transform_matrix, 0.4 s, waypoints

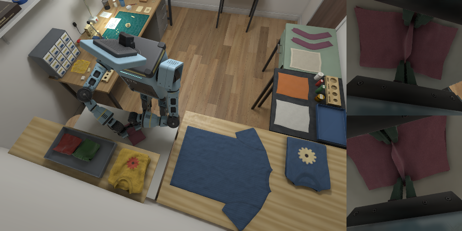R 402 -25 14, -6 5 -100, 58 81 1, 9. L 317 30 15, 6 -5 -100, -59 -81 1, 3. Base. Camera 674 636 1382, -39 -24 -89, -41 91 -7
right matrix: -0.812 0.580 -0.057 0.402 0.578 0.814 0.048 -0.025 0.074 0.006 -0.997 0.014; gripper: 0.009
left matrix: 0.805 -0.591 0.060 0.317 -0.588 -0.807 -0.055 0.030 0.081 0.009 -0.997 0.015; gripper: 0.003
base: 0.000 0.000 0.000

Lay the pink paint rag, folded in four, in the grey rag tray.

right matrix: -0.809 0.584 -0.060 0.402 0.582 0.812 0.047 -0.025 0.076 0.003 -0.997 0.035; gripper: 0.005
left matrix: 0.806 -0.590 0.057 0.317 -0.587 -0.807 -0.053 0.031 0.077 0.009 -0.997 0.037; gripper: 0.000
